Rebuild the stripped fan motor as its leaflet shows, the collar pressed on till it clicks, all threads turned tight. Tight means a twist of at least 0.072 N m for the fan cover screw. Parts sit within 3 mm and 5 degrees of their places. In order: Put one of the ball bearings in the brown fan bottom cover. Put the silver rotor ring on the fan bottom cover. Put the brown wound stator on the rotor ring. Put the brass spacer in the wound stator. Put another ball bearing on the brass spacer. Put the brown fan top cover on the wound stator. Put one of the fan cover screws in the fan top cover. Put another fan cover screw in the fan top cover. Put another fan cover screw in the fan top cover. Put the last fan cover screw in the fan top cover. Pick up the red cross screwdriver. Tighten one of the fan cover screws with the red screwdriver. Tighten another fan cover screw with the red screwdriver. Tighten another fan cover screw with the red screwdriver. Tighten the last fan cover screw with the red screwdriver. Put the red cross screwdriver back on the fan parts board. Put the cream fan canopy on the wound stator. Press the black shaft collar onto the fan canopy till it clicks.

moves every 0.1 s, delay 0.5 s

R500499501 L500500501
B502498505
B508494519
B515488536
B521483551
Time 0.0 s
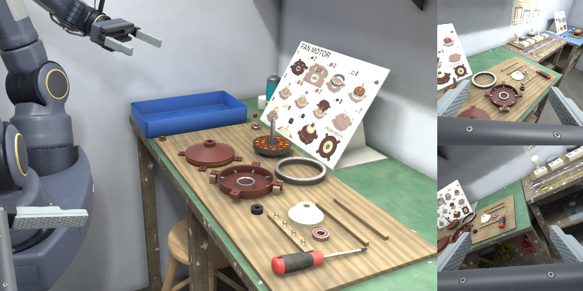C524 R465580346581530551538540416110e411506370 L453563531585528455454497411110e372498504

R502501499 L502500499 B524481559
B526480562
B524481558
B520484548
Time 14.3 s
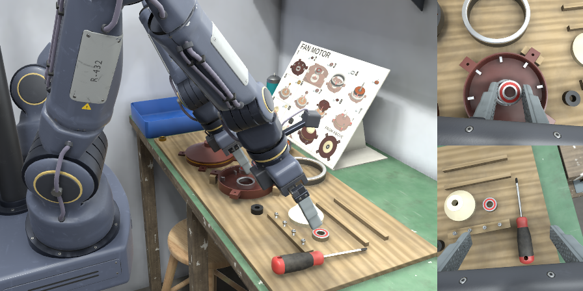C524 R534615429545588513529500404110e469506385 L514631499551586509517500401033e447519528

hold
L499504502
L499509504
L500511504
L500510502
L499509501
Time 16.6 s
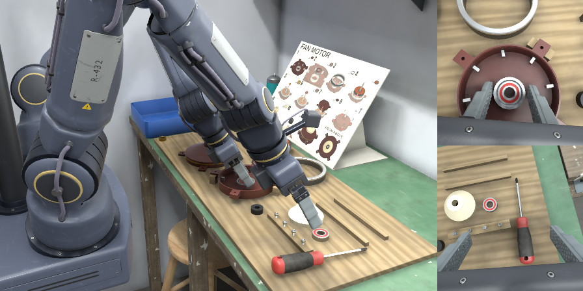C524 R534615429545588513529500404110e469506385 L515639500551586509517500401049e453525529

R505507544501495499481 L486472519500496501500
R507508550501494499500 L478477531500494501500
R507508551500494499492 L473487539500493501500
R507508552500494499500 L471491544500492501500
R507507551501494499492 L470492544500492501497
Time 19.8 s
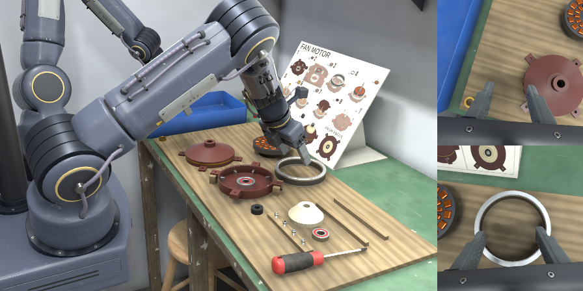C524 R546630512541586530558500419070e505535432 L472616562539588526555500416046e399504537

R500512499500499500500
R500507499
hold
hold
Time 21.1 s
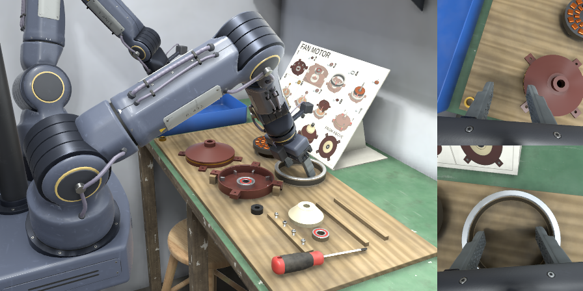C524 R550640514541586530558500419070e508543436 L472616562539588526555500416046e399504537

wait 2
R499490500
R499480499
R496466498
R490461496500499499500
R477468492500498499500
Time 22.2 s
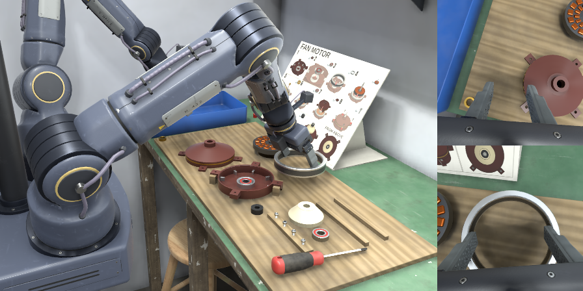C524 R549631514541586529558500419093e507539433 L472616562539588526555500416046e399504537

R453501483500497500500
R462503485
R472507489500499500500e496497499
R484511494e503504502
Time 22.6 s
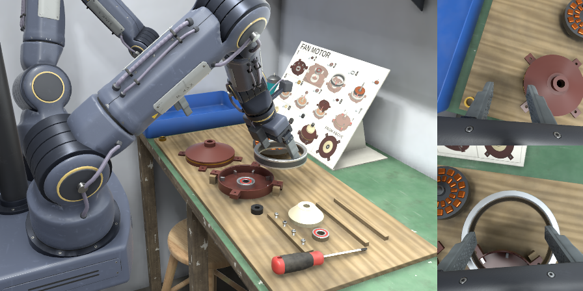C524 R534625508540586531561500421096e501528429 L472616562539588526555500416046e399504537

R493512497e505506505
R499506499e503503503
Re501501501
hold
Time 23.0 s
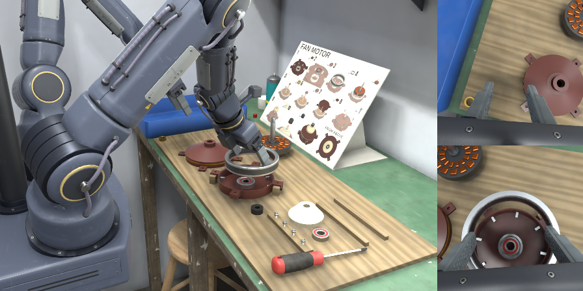C524 R516626502539586532564500423096e495521427 L472616562539588526555500416046e399504537

hold
hold
R500504498
R500508498501500500500
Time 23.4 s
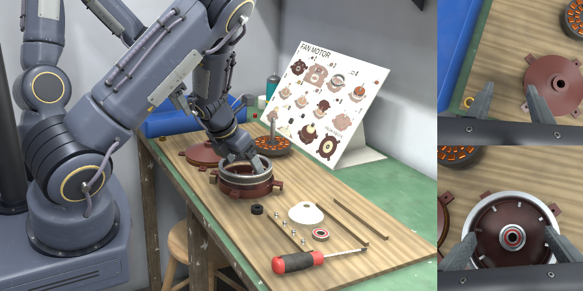C524 R514631501539586532564500423096e496523429 L472616562539588526555500416046e399504537

R500510498
R499509499
R499508499
R499506499500500500500
hold
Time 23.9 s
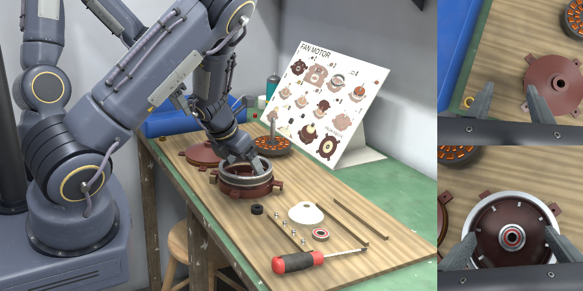C524 R514632501539586532564500423096e496523429 L472616562539588526555500416046e399504537

hold
R499500499
R499499499
R499498499
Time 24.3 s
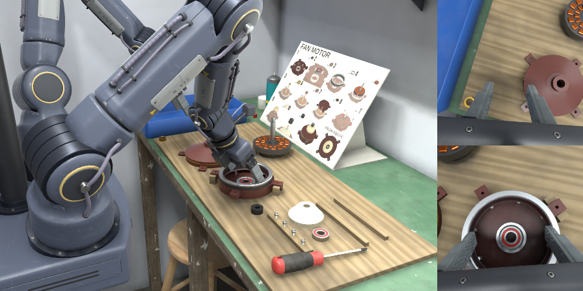C524 R514637501539586532564500423096e499526431 L472616562539588526555500416046e399504537

R499498499501500499490
R499498499501500499490
R499499499500500500490
hold
R500499499500500500490
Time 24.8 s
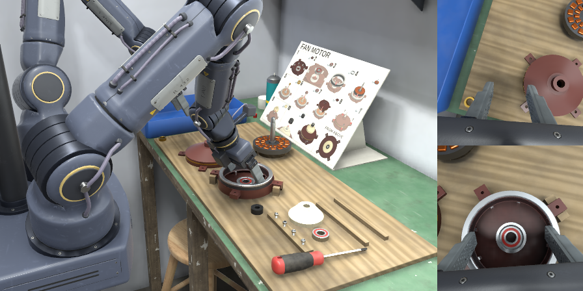C524 R514637501538587532564500423096e499526431 L472616562539588526555500416046e399504537

R500499499500500500484
hold
hold
hold
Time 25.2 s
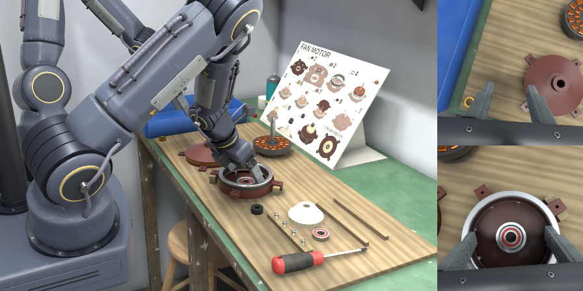C524 R514637501538587532564500423089e499526431 L472616562539588526555500416046e399504537

hold
hold
hold
R499490499 L509498497500501500500
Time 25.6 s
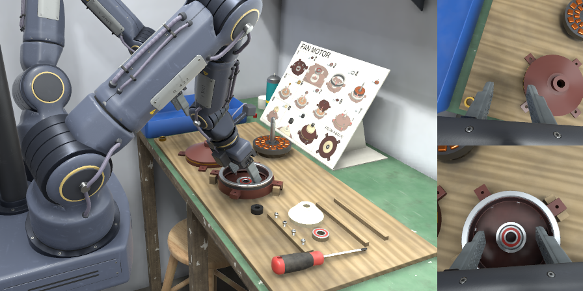C524 R514636501538587532564500423070e498526431 L472616562539588526555500416046e399504537

R500479497501500499497 L520496496500502500500
R503474488500502500500 L533495494500503500500
R505474475500504500500 L542493492500504499500
R509481462500506501500 L548492491501504499500
R512488453500507501494 L549492491501504499500
R513492449499508501500 L549493491500504499500
R513492449499508500496 L549492491500505499500
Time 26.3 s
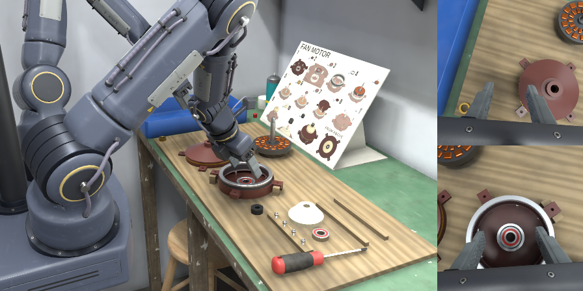C524 R514631500539586532564500423070e497523429 L478615561540588525553500415046e401505538

R512492451499508500500 L548492491501505499500
R512492449499508501497 L549492491501504498500
R512492450500508501500 L548492492500504498500
R512492450500508501500 L547493492500504499500
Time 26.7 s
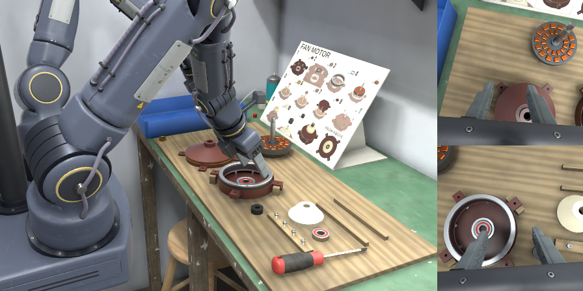C524 R519624483541587529556501417061e491516415 L499612558542588523548500412046e413509542

R512492450499508501500 L540497493501504499500
R512492452499508501500 L530501495501503499500
R511493454499508500500 L518507497
R509494461499506500500 L505511499
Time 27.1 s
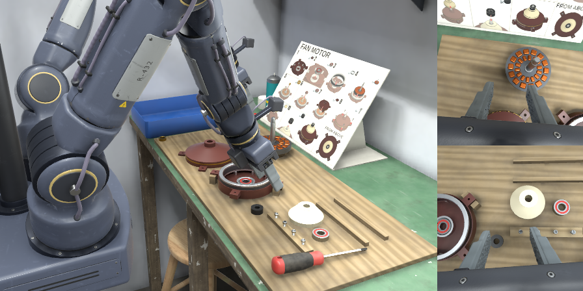C524 R525620461543587523546501411054e484510401 L521609554544587521542500409046e426515545

R506495471499505500500 L499507500
R504496482500503500500 L498502501
R501497491
hold
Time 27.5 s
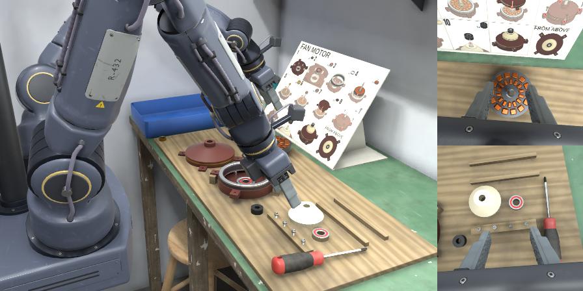C524 R531617440544588517535501406054e474506390 L537609552546587519537500407046e438523546

R499499500
hold
hold
hold
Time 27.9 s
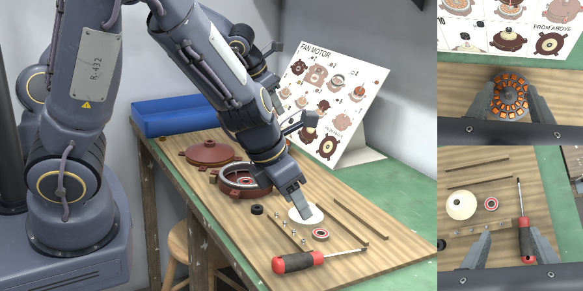C524 R533615429545588514529500404054e468505386 L537612552546587519538500407046e441525546

hold
R499500501
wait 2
R499499500
hold
L495494499
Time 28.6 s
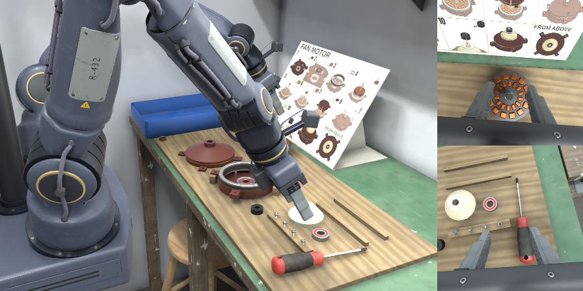C524 R533615429545588514529500404054e467505386 L537612552546587519538500407046e441525546

L488486497
L481477493
L476470491
L477471491
L482478493
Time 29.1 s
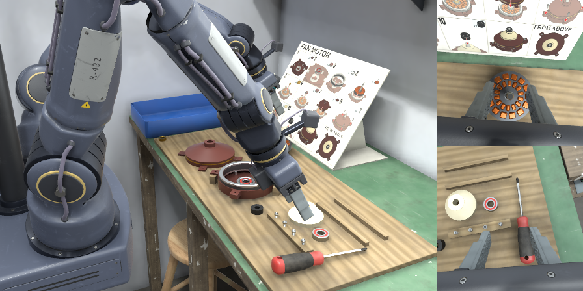C524 R533615429545588514529500404054e468505386 L537612552546587519538500407046e441525546

L490488496
L496495498
hold
L499499500
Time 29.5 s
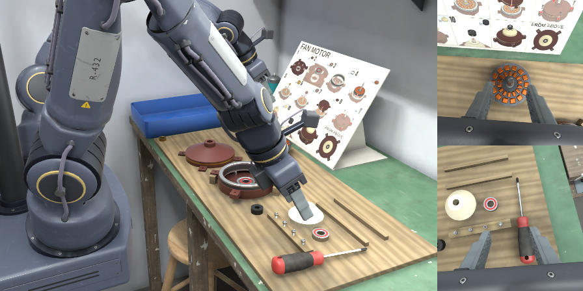C524 R533615429545588514529500404054e468505386 L529601549546586519538500407046e433518544

hold
L502504501
L509512503
L517522505500501500500
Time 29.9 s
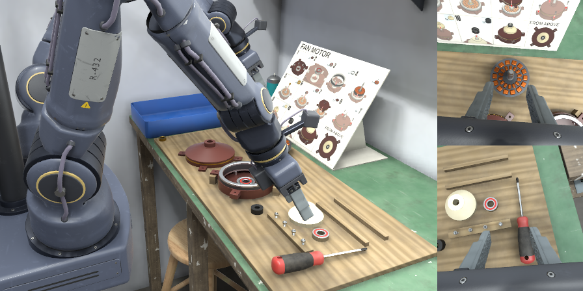C524 R533615429545588514529500404054e468505386 L526597547546587519538500407046e427514543

L523529508
L522528508
L516520506500500499500
L509511503
hold
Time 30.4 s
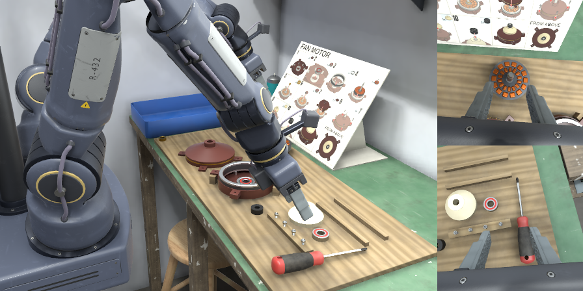C524 R533615429545588514529500404054e468505386 L529600548546587519537500407046e429516544

hold
hold
hold
L492491497
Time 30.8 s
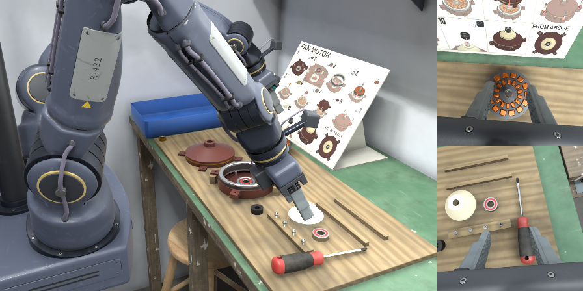C524 R533615429545588514529500404054e468505386 L537611551546587519537500407046e439524546

L485481495
L478472492
L475469490
L479474492
L486482495
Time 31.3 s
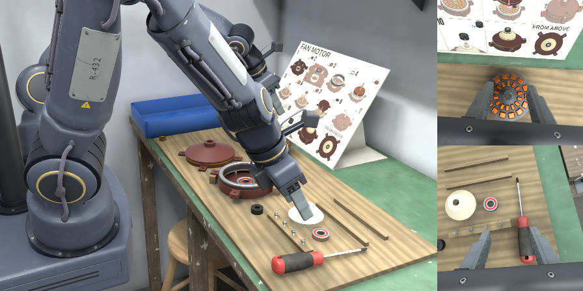C524 R533615429545588514529500404054e468505386 L538612551547587519537500407046e440525546

L493492498
hold
hold
hold
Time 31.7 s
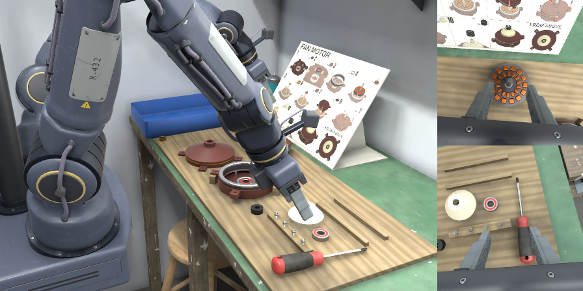C524 R533615429545588514529500404054e468505386 L530601548547586519537500407046e431517544

L506508502
L513518505
L520526508
L523529509
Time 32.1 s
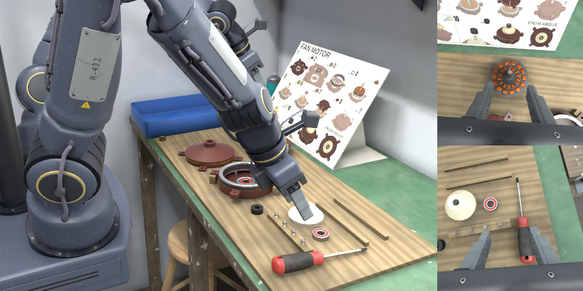C524 R533615429545588514529500404054e468505386 L526597547547586519537500407046e427515544

L518524507
L512516505
L505507502
L501502500
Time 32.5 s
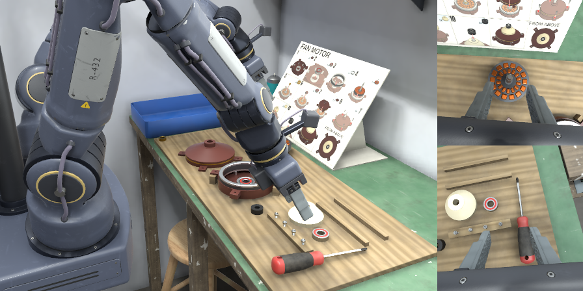C524 R533615429545588514529500404054e468505386 L530602549546587519537500407046e431517544

hold
hold
L492490497
L485480495
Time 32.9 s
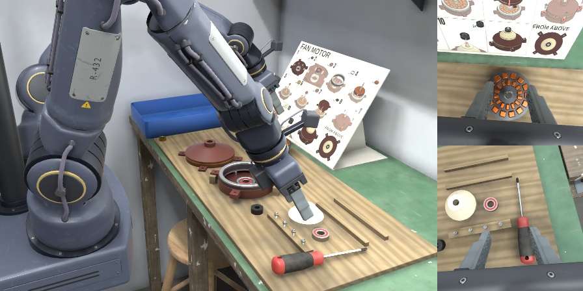C524 R533615429545588514529500404054e468505386 L537612551546587518537500407046e440525546

L478472492
L475470491
L479475492
L486482494
L493492497
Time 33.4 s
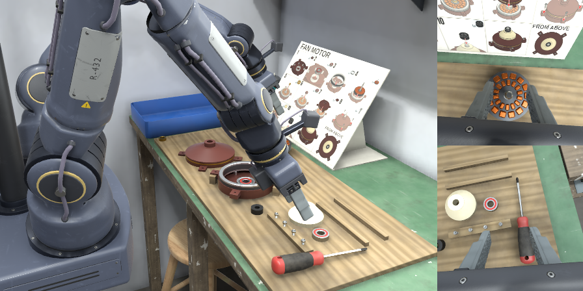C524 R533615429545588514529500404054e468505386 L537611551547587519537500407046e439524546

L497497500
hold
hold
L506508502
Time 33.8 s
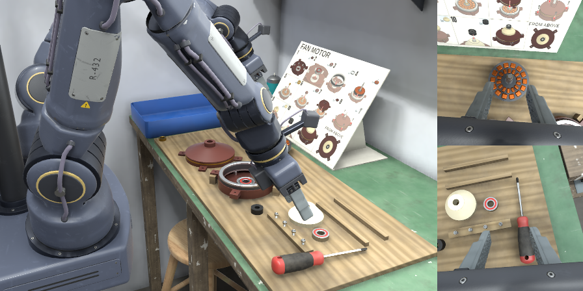C524 R533615429545588514529500404054e468505386 L528599547547586519537500407046e429516544

L513517505
L520527508
L523529509
L519525508
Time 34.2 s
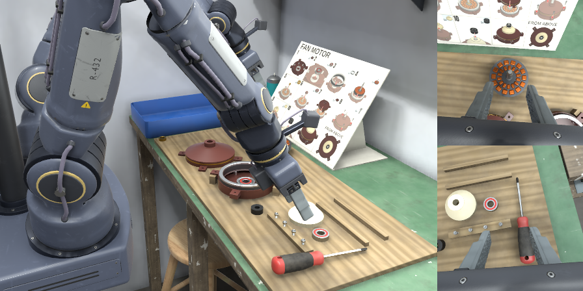C524 R533615429545588514529500404054e468505386 L526597547547586519537500407046e427515544

L512516505
L505507503
hold
L499499500
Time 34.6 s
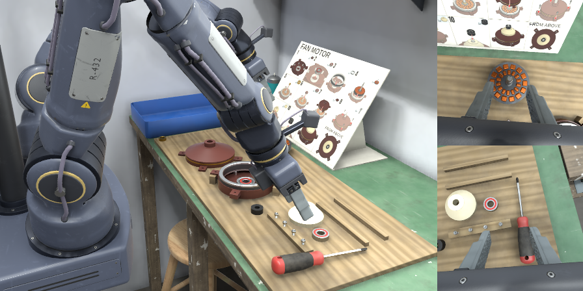C524 R533615429545588514529500404054e468505386 L531604549546587518537500407046e433519545

hold
L499500499
L499508499
L499517500e508505497
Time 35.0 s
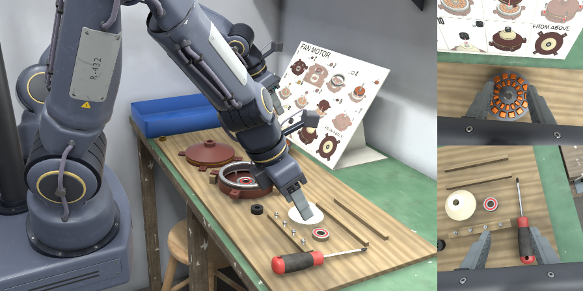C524 R533615429545588514529500404054e468505386 L537612552546587518537500407046e440525547

L499526500
L499531499
L499529500
L499523500
L499517500
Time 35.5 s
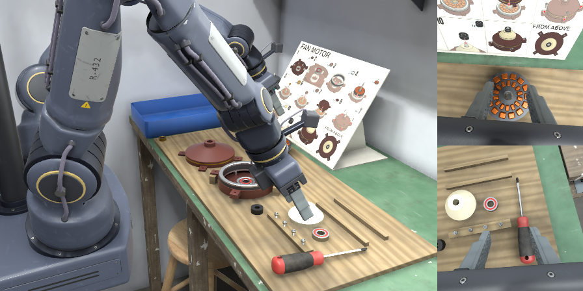C524 R533615429545588514529500404054e468505386 L537613551547586519537500407046e441526547

L499512500
L499505499
hold
L499499500
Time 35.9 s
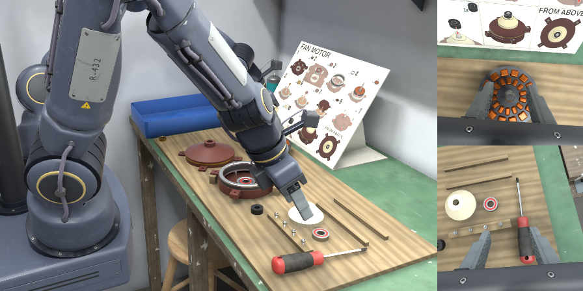C524 R533615429545588514529500404054e468505386 L538626551546587519537500407046e446530546

hold
hold
hold
L499499500500500500460
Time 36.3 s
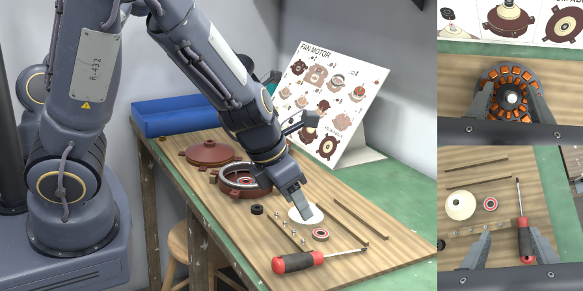C524 R533615429545588514529500404054e468505386 L538631551547587519537500407046e448532545

L499499500500500500460
L499499500500500500460
hold
L499499500500500500460
L499499499500500500473
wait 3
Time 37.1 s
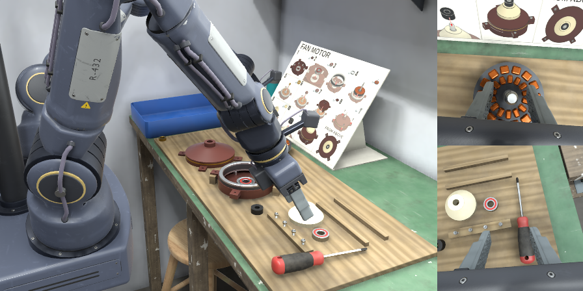C524 R533615429545588514529500404054e468505386 L538631551547587519537500407042e448532545

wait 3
L499488499
L497477497
L493469484500502499500
L485466467500504498500
L480475454500505499500
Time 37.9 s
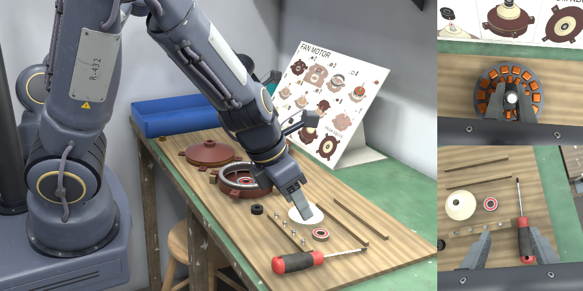C524 R533615429545588514529500404054e468505386 L538631551546587518537500407014e448532545

L478483449500506499500
L478489448500506499500
L477488449500506499500
L477488449500506500500
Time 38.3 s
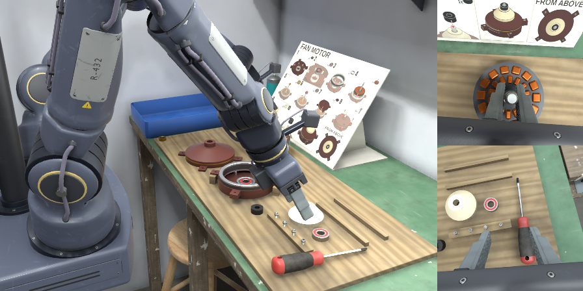C524 R533615429545588514529500404054e467505386 L535624547546587517535500406014e445528545

L477489449500506500500
L479491454500506499500
L482495462500505499500
L489503478
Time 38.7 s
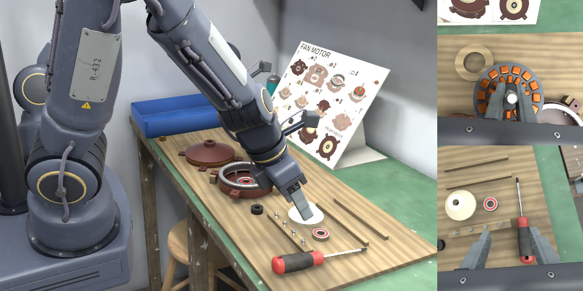C524 R533615429545588514529500404054e467505386 L526619525548587513527500404014e440519536

L495509492500501500500e509503489
L498507500
hold
hold
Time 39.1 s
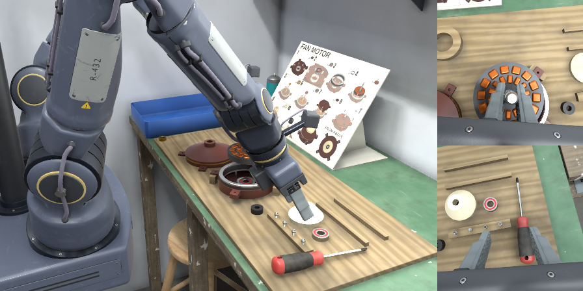C524 R533615429545588514529500404054e467505386 L517616504549587509518500402014e438513528

L497502501
L498510502
L498512501
L498508500
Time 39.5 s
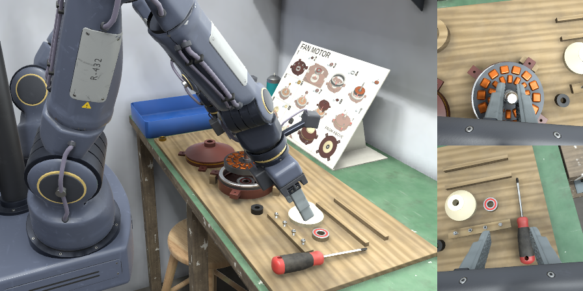C524 R534615429545588514529500404054e468505386 L516621500549587508517500401014e440513523

L497507500
L497507500
L497507500
L498504499
